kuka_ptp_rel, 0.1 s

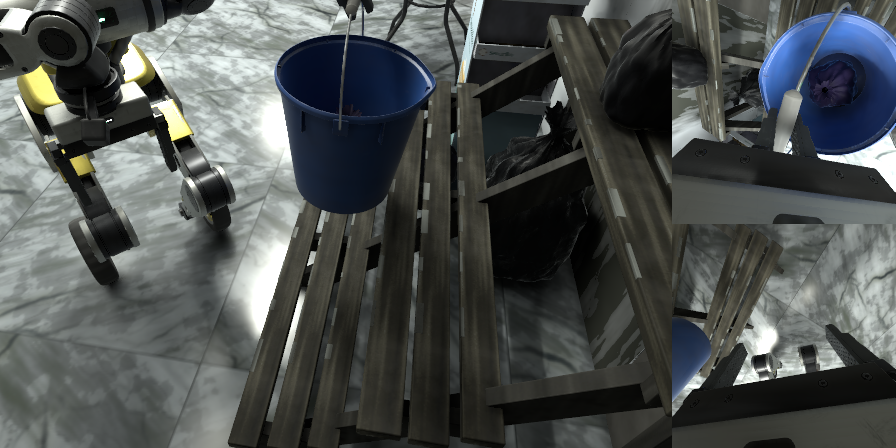R joints 108 21 -90 84 -74 99 -116, 463 -61 512, 0 0 -100, 0 -100 0, 110. L joints 142 57 -112 102 93 -110 -9, 426 364 629, 26 38 -89, -63 -63 -46, 20. Torso joints 41. Camera 1031 -109 942, -56 39 -73, 58 82 0

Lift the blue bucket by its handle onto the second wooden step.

R: PTP_REL {A1 -0.04, A2 0.05, A3 -0.02, A4 0.10, A5 -0.04, A6 -0.07, A7 0.04}
L: PTP_REL {A1 -2.04, A2 -1.97, A3 -0.53, A4 -5.47, A5 -1.37, A6 2.20, A7 -3.29}
L: GRIP(0.0)
